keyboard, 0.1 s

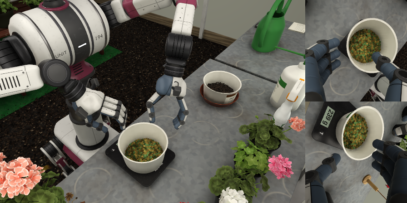R -131 524 460, 54 84 -3, 84 -54 -3, 59, tips 0 -39 145, 23 38 147, 0 38 147, -23 38 147. L 34 526 480, -17 87 -46, -98 -17 5, 59, tips 0 39 145, 23 -38 147, 0 -37 147, -23 -37 147. Camera 1617, -1 68 73, 100 1 0

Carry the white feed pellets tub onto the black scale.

R> a1 r3 L> a1 r3 w1
